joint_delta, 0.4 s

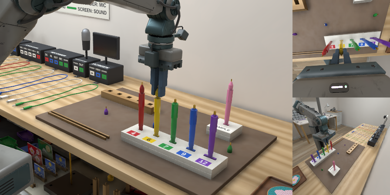R joints -86 -45 -104 97 -45 76 4, 411 -361 974, 0 0 -100, -23 -97 0, 12. Torso joints 447. Camera -398 -722 1281, 84 41 -35, 45 -89 3

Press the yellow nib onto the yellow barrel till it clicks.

R494490489508490487506488
